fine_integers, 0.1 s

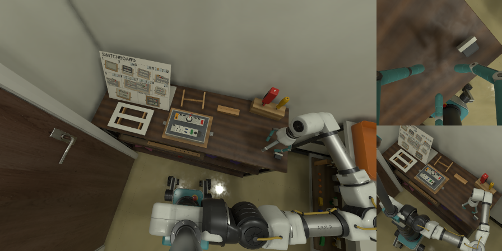R 410 -426 79, -6 4 -100, -100 -7 6, 63, tips 0 -38 200, 33 19 200, -33 19 199. Base. Camera 159 -5 954, 36 4 -93, 9 -100 -1
40970,-42567,7930,22895,-21269,-1177,6344,0,-3794,19976,3294,1909,19982,-3344,1876,19913,0,0,0

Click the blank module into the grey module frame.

40568,-49315,6374,19937,-23902,-810,6321,0,-3808,19978,3324,1922,20019,-3331,1862,19913,-17,-2,2
